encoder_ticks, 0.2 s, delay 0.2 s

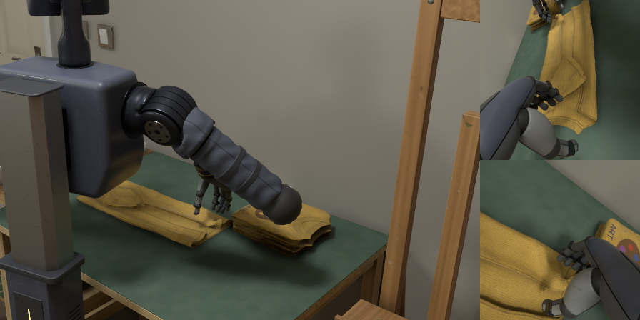R joints 25 48 -55 131 24 -90 82, 383 -161 58, -18 17 -97, 94 -25 -22, 65, tips 15 7 124, 21 87 126, 4 87 126, -12 87 121, -28 90 109. L joints -3 56 -4 118 85 -75 -52, 377 276 92, 0 0 -100, -25 97 0, 65, tips 15 -6 124, 21 -86 125, 4 -87 125, -13 -87 121, -27 -89 109. Torso joints 737. Base. Camera -1030 -872 858, 85 37 -38, 41 -91 3
2328,2592,1421,3541,2323,1027,2979,65,15,7,124,21,87,126,4,87,126,-12,87,121,-28,90,109,2011,2684,1999,3387,3011,1195,1459,65,15,-6,124,21,-86,125,4,-87,125,-13,-87,121,-27,-89,109,737,0,0,2048

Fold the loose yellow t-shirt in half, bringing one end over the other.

2316,2589,1417,3506,2305,1065,2973,65,15,6,125,21,87,126,4,87,126,-12,87,121,-27,89,109,2011,2684,1999,3387,3011,1195,1459,65,15,-6,124,21,-86,125,4,-87,125,-13,-87,122,-27,-89,109,737,0,0,2048
